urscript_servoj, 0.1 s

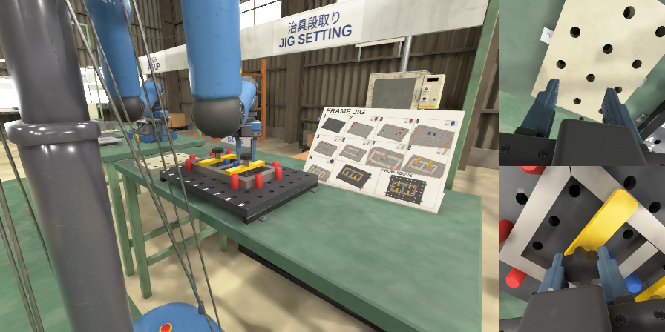R joints -35 -2 108 0 -106 167, 361 -20 107, 0 0 -100, -74 67 0, 37. L joints 49 -3 112 0 -110 -34, 295 465 124, 0 0 -100, 27 -96 0, 54. Torso joints 796. Base. Camera -187 -556 306, 69 66 -29, 69 -73 0
servoj([-0.6105, -0.0291, 1.8863, -0.0013, -1.8546, 2.9170]) # right
rq_move(154) # right
servoj([0.8575, -0.0513, 1.9633, -0.0022, -1.9143, -0.5886]) # left
rq_move(108) # left
set_torso([0.796])
set_base([0.000, 0.000, 0.0000])

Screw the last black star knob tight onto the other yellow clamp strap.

servoj([-0.6108, -0.0280, 1.8902, -0.0018, -1.8594, 2.9170]) # right
rq_move(116) # right
set_base([0.000, 0.000, 0.0003])
